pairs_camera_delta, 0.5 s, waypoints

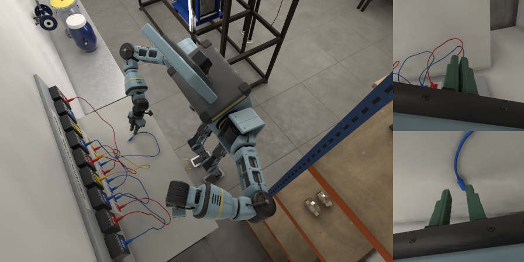R -391 -1 1467, -35 71 60, 70 63 -34, 24. L -74 305 958, -6 47 88, 11 88 -47, 3. Base. Camera 2128, -1 -47 -88

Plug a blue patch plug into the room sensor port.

R: position x=-25 y=+46 z=+25 rotation rx=-0.5 ry=-3.3 rz=-7.1 | L: position x=+0 y=+0 z=+0 grip=+3 | base forward=+0 left=+0 turn_left=+0.0
